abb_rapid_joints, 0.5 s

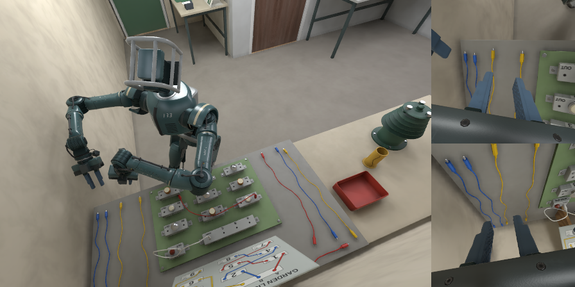R joints 100 48 -92 107 90 -53 11, 526 -94 221, 42 50 -76, -77 64 0, 30. L joints 92 31 -74 106 91 -83 111, 452 24 231, 18 -35 -92, -54 75 -39, 30. Torso joints 369. Base. Camera 538 631 1005, -48 -36 -80, -50 86 -9
T_ROB_R: MoveAbsJ [99.8,48.0,-92.4,107.2,90.3,-52.5,11.2], vmax, fine, tool0;
T_ROB_R: g_MoveTo 30.3;
T_ROB_L: MoveAbsJ [91.9,30.8,-74.2,105.8,90.9,-83.1,111.0], vmax, fine, tool0;
T_ROB_L: g_MoveTo 30.3;
Set_torso [369.2];
Set_base [0.0,0.0,0.0];

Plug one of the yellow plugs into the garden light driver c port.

T_ROB_R: MoveAbsJ [99.9,48.0,-92.4,107.2,90.3,-52.6,11.2], vmax, fine, tool0;
T_ROB_L: MoveAbsJ [84.1,32.1,-73.6,101.2,94.6,-78.7,109.5], vmax, fine, tool0;
Set_base [-0.1,0.4,0.0];
